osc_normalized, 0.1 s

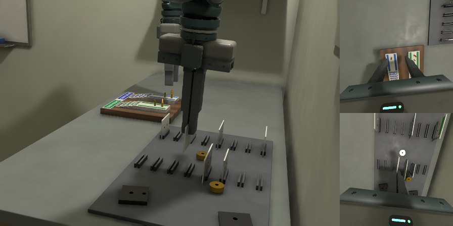R 561 -500 105, 0 5 -100, 80 -60 -3, 1. L 679 -72 96, 2 -6 -100, -53 -85 4, 63. Base. Camera 292 -1109 338, 33 89 -30, 94 -33 6

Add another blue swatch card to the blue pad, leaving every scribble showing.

[0.010, 0.109, 0.041, 0.125, 0.023, -0.089, 0.99, -0.051, -0.133, 0.097, -0.113, -0.018, 0.084, 0.02, 0.000, 0.000, 0.000]
